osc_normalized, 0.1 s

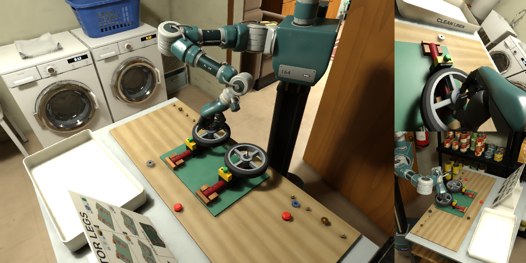R 383 -215 82, 1 0 -100, 34 -94 0, 3, tips 18 34 106, 18 60 107, 6 43 74, -10 40 66, -21 39 60. Base. Camera 1060 118 703, -67 -39 -64, -47 88 -5

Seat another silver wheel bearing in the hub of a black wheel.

[0.002, -0.005, 0.005, 0.000, 0.000, 0.000, 0.69, -0.002, -0.033, -0.007, -0.001, 0.046, -0.005, 0.000, 0.000, 0.000, 0.000, 0.000, 0.000, 0.000, 0.000, 0.000, 0.000, 0.000, 0.000]
